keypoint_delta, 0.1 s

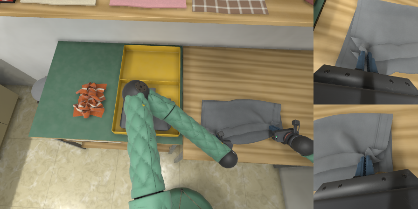R 654 1014 255, -9 79 61, 99 0 14, 3. L 321 1015 202, 4 79 62, 100 0 -7, 8. Base. Camera 1046, -1 93 37, 100 1 0

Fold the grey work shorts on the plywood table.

R503500515504500500495500499 L502500514496500500505500500 B486498500
